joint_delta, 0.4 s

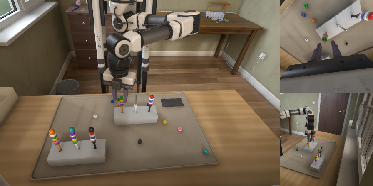R joints -54 100 89 116 -100 -87 -42, 676 -34 923, 0 0 -100, 33 94 0, 32. Torso joints 615. Base. Camera 1180 -34 1366, -76 12 -63, 11 99 5

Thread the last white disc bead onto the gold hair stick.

R583481547502541536373503 B500500500
